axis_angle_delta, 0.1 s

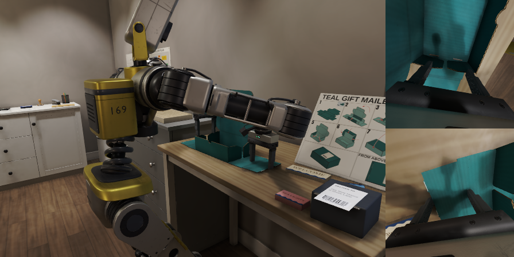R 447 -137 19, 0 4 -100, -2 100 4, 82. L 425 200 80, -1 0 -100, -100 0 1, 82. Base. Camera -278 -804 386, 52 83 -23, 84 -54 -4

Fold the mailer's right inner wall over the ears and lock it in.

right position: 0.0 0.9 1.7; rotation: 0.74 0.11 0.67 0.8; gripper: 7.9
left position: -0.1 0.1 -1.5; rotation: -0.06 -1.00 0.03 0.5; gripper: 8.2
base: 0.0 0.0 0.0
